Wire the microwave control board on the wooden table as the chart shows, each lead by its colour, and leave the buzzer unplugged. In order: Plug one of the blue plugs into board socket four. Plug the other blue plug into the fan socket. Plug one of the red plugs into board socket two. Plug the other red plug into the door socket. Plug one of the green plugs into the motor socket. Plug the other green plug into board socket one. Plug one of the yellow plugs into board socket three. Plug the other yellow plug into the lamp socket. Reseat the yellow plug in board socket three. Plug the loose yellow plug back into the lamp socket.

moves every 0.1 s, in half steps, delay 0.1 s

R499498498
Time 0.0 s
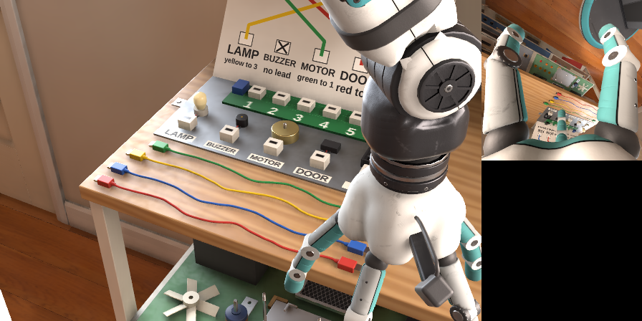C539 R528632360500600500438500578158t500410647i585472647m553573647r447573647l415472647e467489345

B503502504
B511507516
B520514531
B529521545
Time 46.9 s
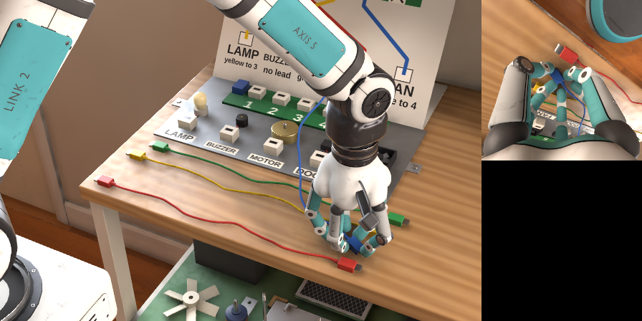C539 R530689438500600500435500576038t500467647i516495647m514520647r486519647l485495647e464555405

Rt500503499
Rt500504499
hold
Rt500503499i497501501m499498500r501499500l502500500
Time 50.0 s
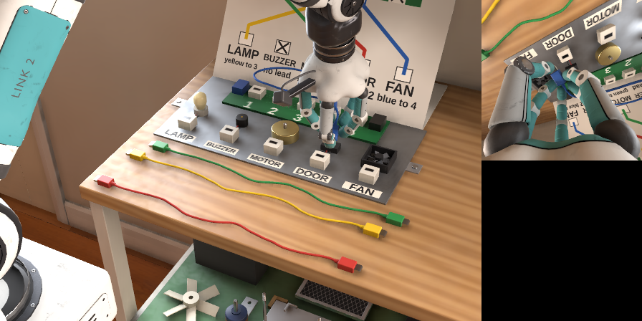C539 R530673486507599515534484593030t500467647i515496649m511515647r490514647l486495649e460558419

R500530522498516501500
R499518507500508500500
hold
R499498498
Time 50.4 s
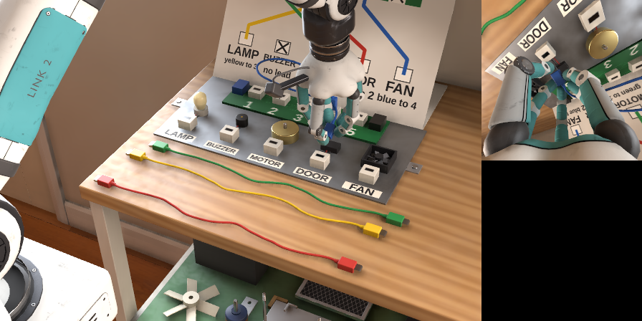C539 R529679493507599512548486587030t500467647i515496649m511515647r490514647l486495649e462563425

hold
Rt500498500r501499500
Rt500482501m499498500
Rt500475503
Rt500475502
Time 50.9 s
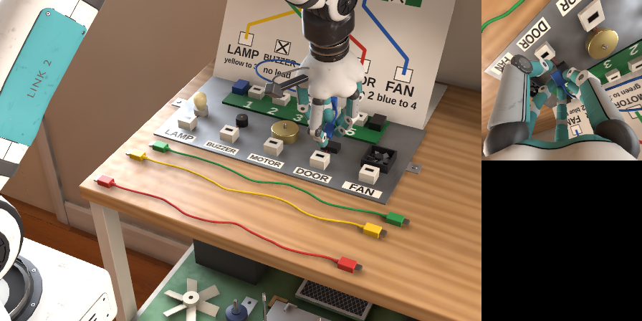C539 R529679493507599512547486587038t500453649i515496649m510514647r490514647l486495649e462563425

Rt500476499
Rt500482497i497501499
hold
Rl503500499
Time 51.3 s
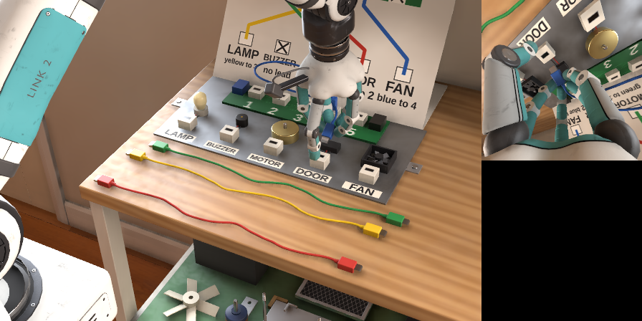C539 R529679493507599512547486587053t500429648i515496650m510513647r490513647l486495649e462563425

hold
hold
R501514497
R501528497
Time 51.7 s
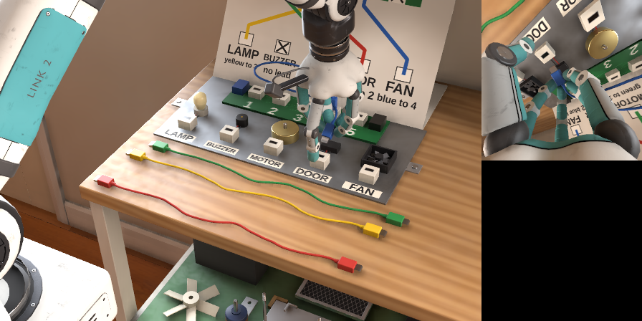C539 R529679493507599512547486587055t500426647i515496650m510513647r490513647l486495650e462563425

R499528498
R499516498
R497504495
R496498493
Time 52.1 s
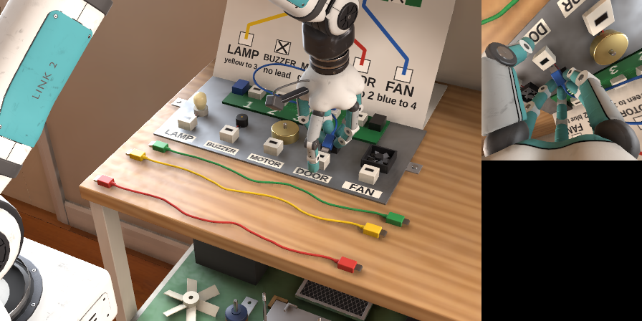C539 R529684493507599512547486587055t500426647i515496650m510513647r490513647l486495650e464565426

R495494491498500501500
R495492491495500503500
R496492493495500503500
R497492495495500503500
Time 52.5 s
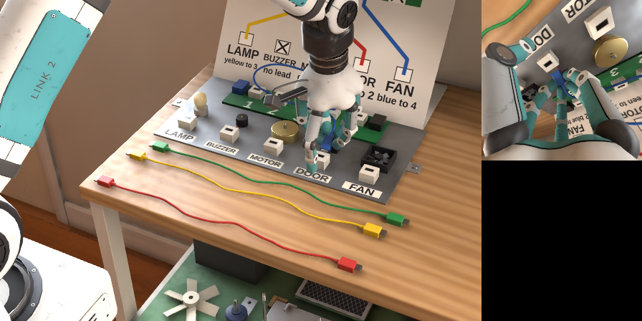C539 R529683491506599510548489587055t500426647i515496650m510513647r490513647l486496650e464565426

R496492493493500504500
R496492493493500504500
R496494493496500504500
R496494493496500504500
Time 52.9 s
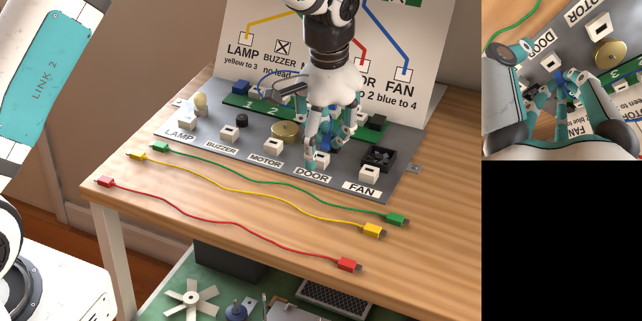C539 R528682490503600505548494588055t500426647i515497650m510513647r490513647l486496650e464565427

R496494493493500504500
R496494493493500504500
R495496491
R495496491498500501500
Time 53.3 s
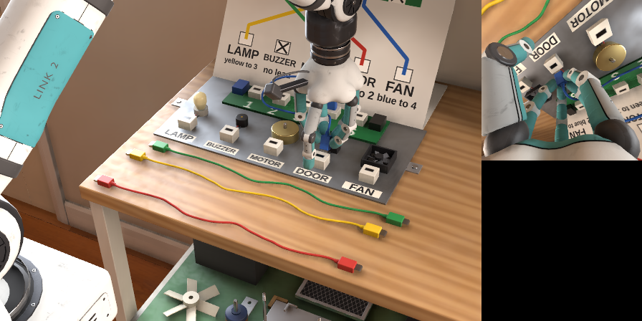C539 R527681489500600501548499588055t500426647i515497650m510513647r490513647l486496650e464566427

R495494491
R495496491
R495496491
R495498491
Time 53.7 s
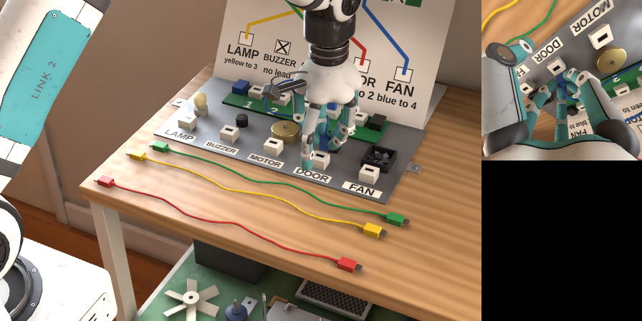C539 R526681487500600500548500588055t500426647i515497650m510513647r490513647l486496650e464565426

R497502495
R498504496
R499504498
hold
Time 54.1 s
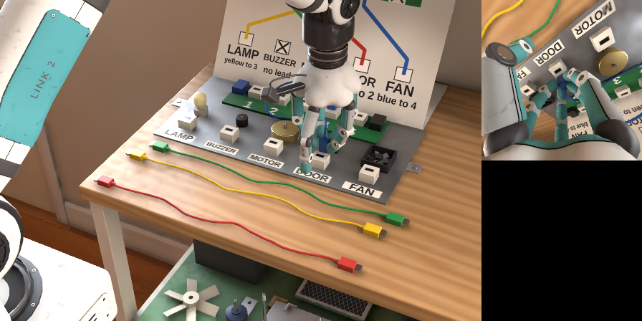C539 R526681486500600500548500588055t500426647i515497649m510513647r490513647l486496650e464565426

hold
Rt500515500
Rt500526501
Rt500517503i497500499m499500499
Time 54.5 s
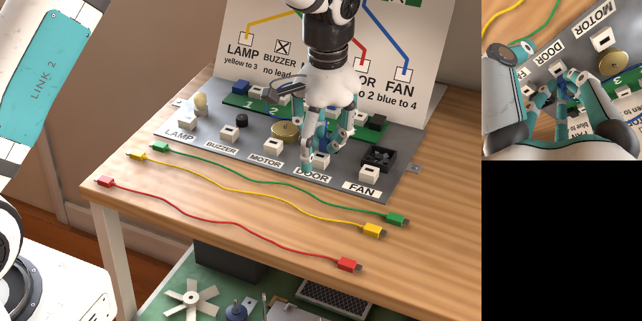C539 R526682486500600500548500588050t500434647i515497649m510513647r490513647l486496650e464565426

Rt500513503
Rt500513502
Rt500516501
Rt500518499
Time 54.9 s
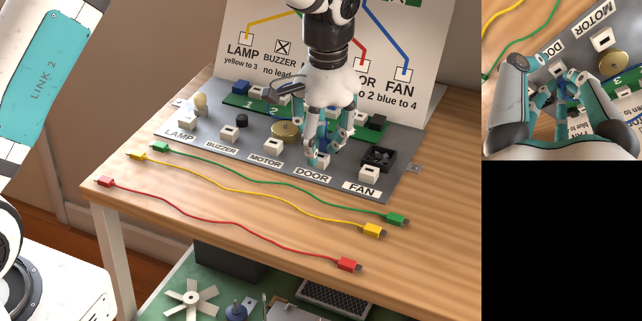C539 R526682486500600500548500588036t500455650i515497649m509513646r490514647l486496650e464565426

Rt500518498m500500501
hold
hold
hold
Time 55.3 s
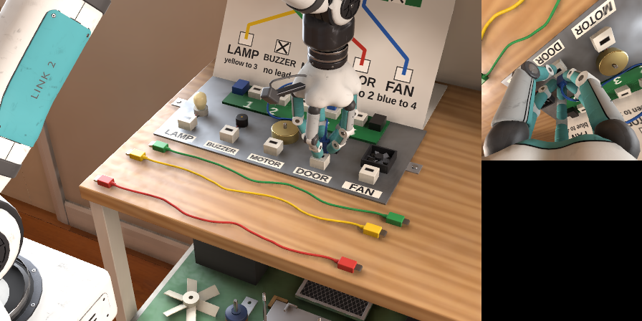C539 R526682486500600500548500588023t500474648i515497649m509513647r490514647l486496650e464565426

hold
Rt500513499i492500496m494492497r506492497l506501496
hold
Rt500514497m494491496r506492497
Rt500515494i494501496m494490494r506491495l507502496
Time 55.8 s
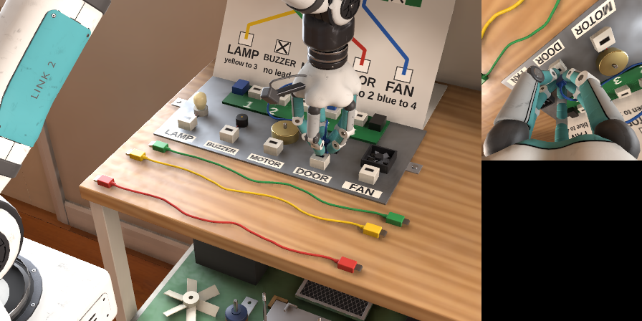C539 R526682486500600500548500588012t500484648i513496649m507511647r493511647l485495649e464565426

Rt500519490m494490494r506491494l507503496
Rt500520490
Rt500520489r505490495l507502497
hold
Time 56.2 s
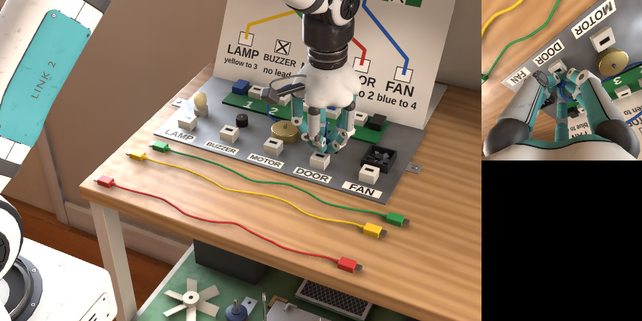C539 R526682486500600500548500588008t500489647i514497648m507511647r493511647l485496649e464565426

hold
R500490500
R501482502
R501476502
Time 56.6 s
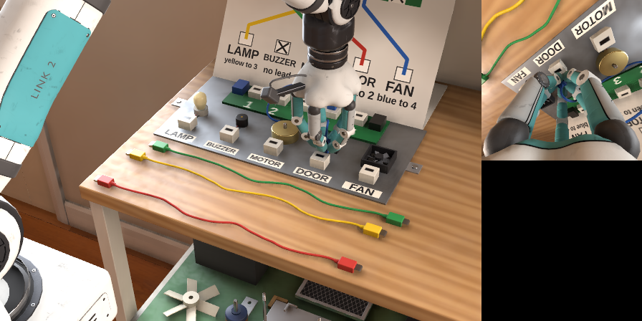C539 R526681486500600500548500588009t500490647i514497648m507512648r493512648l485496649e464565426

R501472497
R508464489509500495500
R519460479516500492500
R537468463512502494500
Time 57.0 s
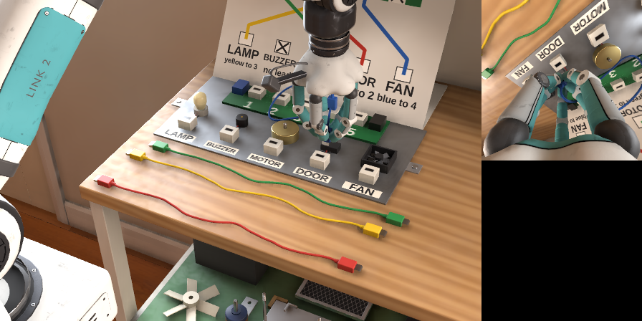C539 R528674486503600505548495588009t500490647i514497648m507512648r493512648l485496649e461560421

R553484451
R558498451498500501500
R552508456493498504500
R534520469489500505500
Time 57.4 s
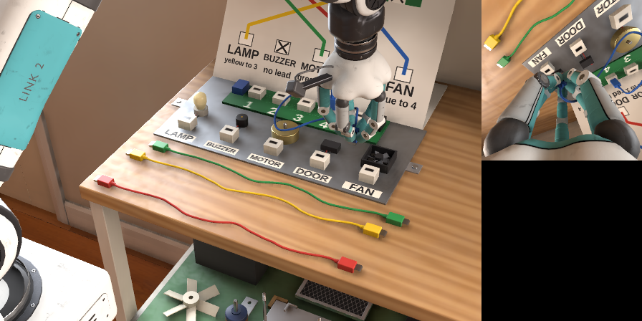C539 R538671477504600508548491587009t500490647i514497648m507512648r493512648l485496649e464560418

R519528484491500505500
R506520495494500501500
R500508496
hold
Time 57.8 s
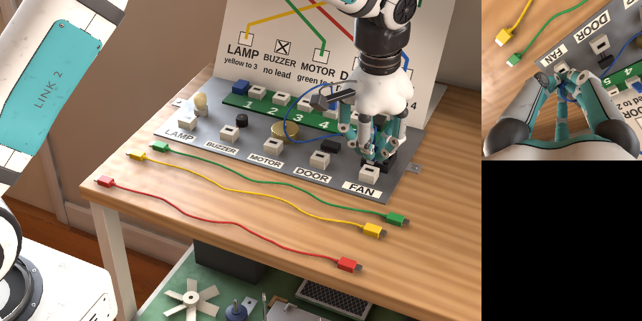C539 R543676473501600501548499588009t500490647i514497648m507512648r493512648l485496649e470565420

hold
hold
R498502501502500499500
R498508501504500498500
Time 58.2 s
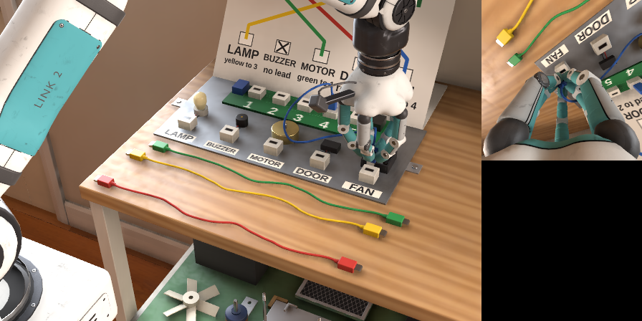C539 R543677473501600501548499588009t500490647i514497648m507512648r493512648l485496649e470565420

R498508501504500498500
R499506498
R499508498
R499510498
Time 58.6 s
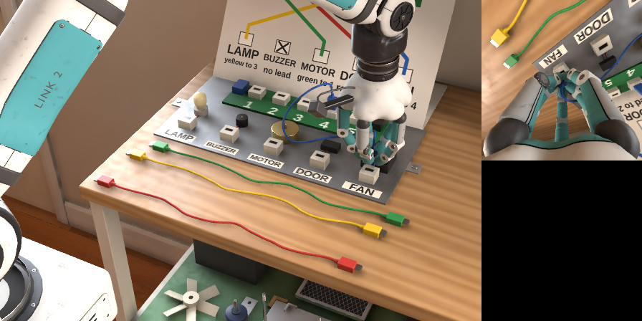C539 R543679473502600503548497588009t500490647i514497648m507512648r493512648l485496649e470565420

R499510498
R499508498
hold
R499506498
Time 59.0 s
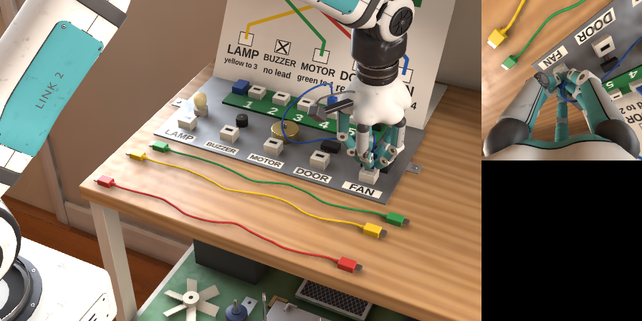C539 R543680473502600503548496588009t500491647i513497648m507512648r493512648l485496649e470566420

hold
hold
R496510496
R495514494
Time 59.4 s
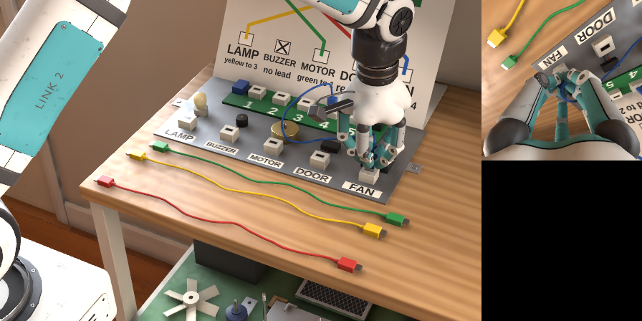C539 R543680473502600503548496588009t500491647i513497648m507512648r493512648l485496649e470566420

R496516496
R496520496
hold
hold
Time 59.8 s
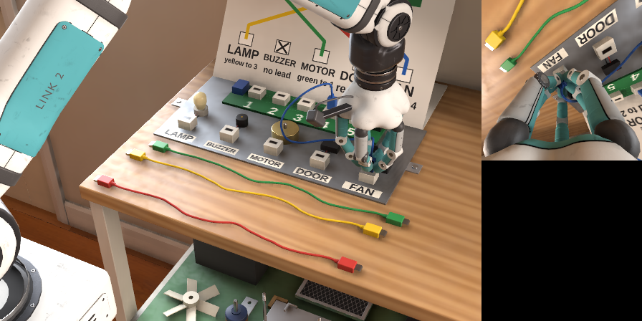C539 R542682473502600503548496588009t500491647i513498648m506512648r493512648l485497649e471566420

hold
R499502498
R500492500
hold
hold
